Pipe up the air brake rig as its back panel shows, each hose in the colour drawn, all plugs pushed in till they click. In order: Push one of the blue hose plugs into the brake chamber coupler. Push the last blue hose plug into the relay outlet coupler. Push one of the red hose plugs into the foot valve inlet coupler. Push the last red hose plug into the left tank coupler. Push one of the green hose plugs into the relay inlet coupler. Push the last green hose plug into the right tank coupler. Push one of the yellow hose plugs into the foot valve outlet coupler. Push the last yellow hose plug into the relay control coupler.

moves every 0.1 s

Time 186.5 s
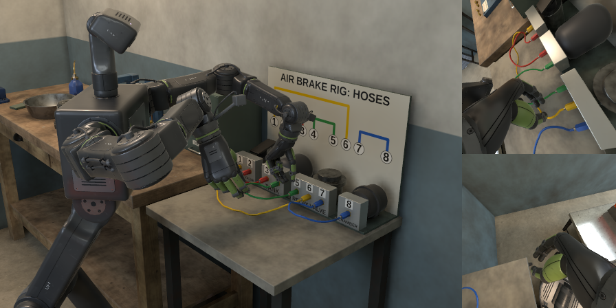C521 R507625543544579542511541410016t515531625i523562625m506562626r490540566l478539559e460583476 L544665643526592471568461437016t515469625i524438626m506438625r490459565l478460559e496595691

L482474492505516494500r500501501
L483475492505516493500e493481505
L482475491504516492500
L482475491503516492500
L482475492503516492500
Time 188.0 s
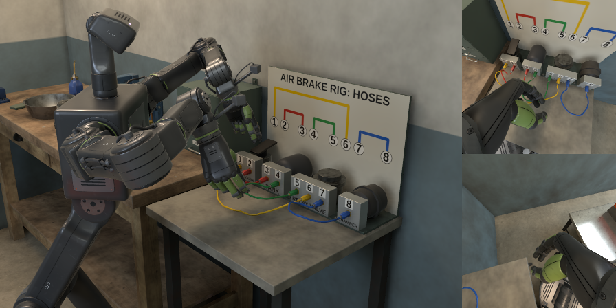C521 R507625543544579542511542410016t515531625i523562625m506562626r490540566l478539559e461583476 L518627631535581454477460411016t515468625i524438626m506438625r490460566l479460560e480577704

L496494498500503498500
L497497499
hold
hold
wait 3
L499500499
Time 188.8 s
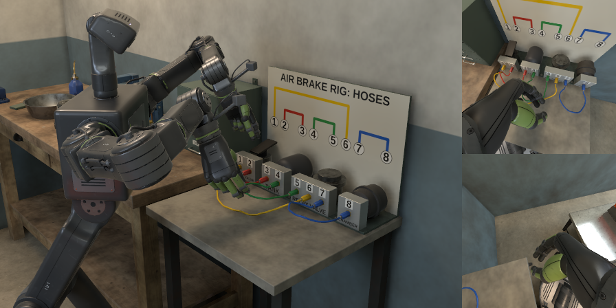C521 R507625543544580542511541410016t515531625i523562625m506562626r490540566l478539559e461583476 L517625631535581453474460412016t515468625i524438626m506438625r490460566l479460560e479576704

hold
hold
hold
hold
hold
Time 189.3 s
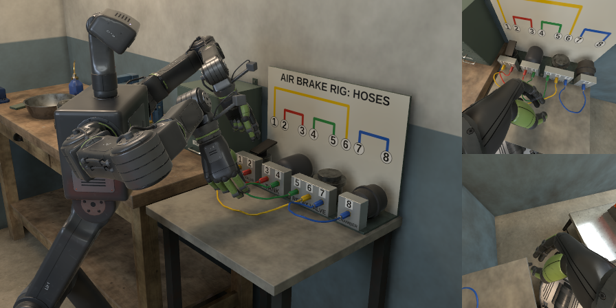C521 R507625543544580542511541410016t515531625i523562625m506562626r490540566l478539559e461583476 L517626630535581453474460412016t515468625i524438626m506438625r490460566l479461560e479576704

hold
hold
hold
hold
hold
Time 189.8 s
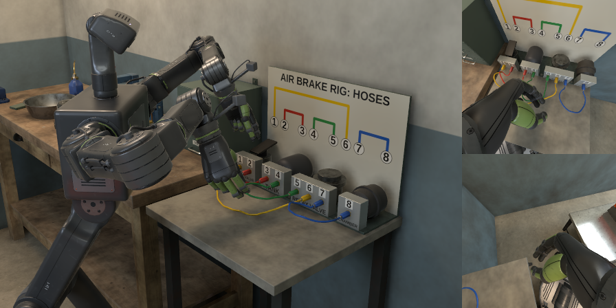C521 R507625543544580542511541410016t515531625i523562625m506562626r490540566l478539559e461583476 L517625630535581453474460412016t515468625i524438626m506438625r490460566l479461560e479576704

done
